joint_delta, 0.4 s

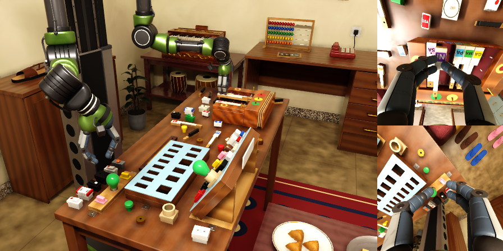R joints 36 5 97 41 -106 89, 443 -398 1019, 0 0 -100, -42 -91 0, 24, tips 0 -21 145, 12 20 147, -12 20 147. L joints 27 -8 97 -38 -79 -100, 361 435 936, 2 -1 -100, -21 98 -1, 6, tips 0 10 146, 12 -13 146, -12 -13 147. Torso joints 839. Base. Camera 1099 -889 1511, -52 72 -45, 81 58 0

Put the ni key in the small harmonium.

R500500500500500500501t500500500i500500500m500500500 L498500493497505507494t500493497i500505498m500506498 B500500500
